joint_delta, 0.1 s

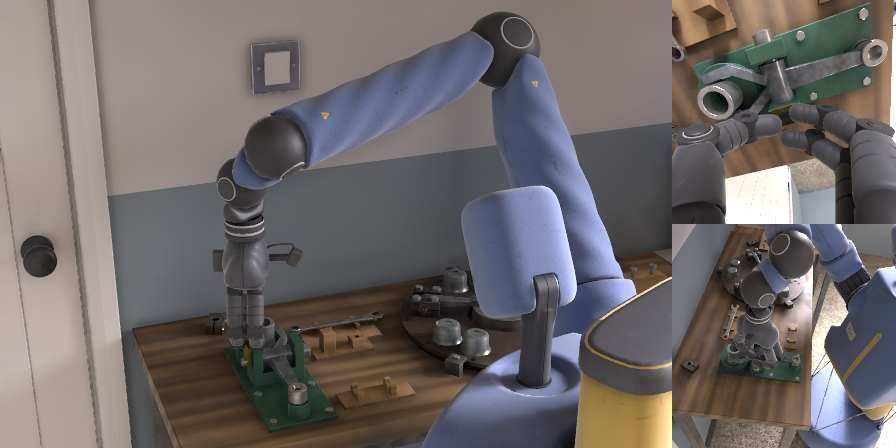R joints 143 19 -106 116 -69 45 53, 555 39 80, 0 0 -100, -72 70 0, 3, tips 0 -14 159, 15 15 161, -15 7 158. Torso joints 314. Camera -588 951 877, 67 -64 -38, -70 -72 -1

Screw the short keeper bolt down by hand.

R484504516498478493730497t500505497i500495498m500500500
